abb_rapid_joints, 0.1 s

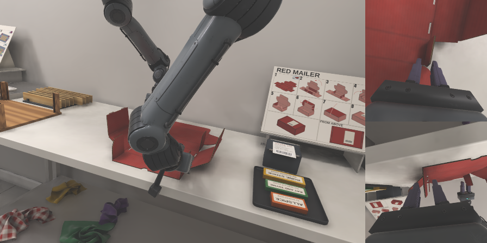R joints -40 4 -44 57 53 29 30, 54 -128 51, 84 -1 -54, 1 100 0, 33. L joints 38 3 -67 29 -69 -32 104, 352 111 53, -35 1 -94, 0 100 1, 26. Torso joints 759. Base. Camera -574 -298 398, 91 27 -31, 31 -94 11
T_ROB_R: MoveAbsJ [-39.9,3.9,-43.9,57.3,53.1,28.9,29.9], vmax, fine, tool0;
T_ROB_R: g_MoveTo 32.8;
T_ROB_L: MoveAbsJ [38.0,3.2,-67.0,29.2,-69.2,-31.9,103.5], vmax, fine, tool0;
T_ROB_L: g_MoveTo 26.2;
Set_torso [758.8];
Set_base [0.0,0.0,0.0];

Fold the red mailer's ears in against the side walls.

T_ROB_R: MoveAbsJ [-39.2,3.6,-43.6,56.5,52.7,29.0,30.0], vmax, fine, tool0;
T_ROB_R: g_MoveTo 0.0;
T_ROB_L: MoveAbsJ [37.9,2.0,-67.2,26.4,-67.7,-31.2,101.7], vmax, fine, tool0;
T_ROB_L: g_MoveTo 0.1;
Set_base [0.1,-0.3,0.0];
